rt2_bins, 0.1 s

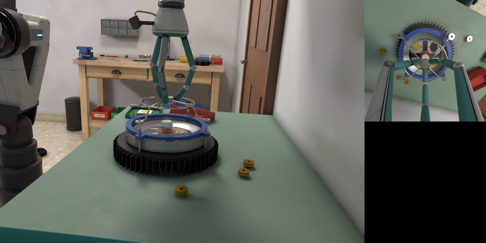R 539 -208 147, 0 0 -100, 20 98 0, 24, tips 0 -19 199, 16 10 199, -15 9 198. Base. Camera 612 -910 294, -5 96 -28, 100 7 4

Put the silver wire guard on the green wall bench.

0 129 129 133 128 128 128 242 128 128 128 128 128 128 128 128 128 128 128 128
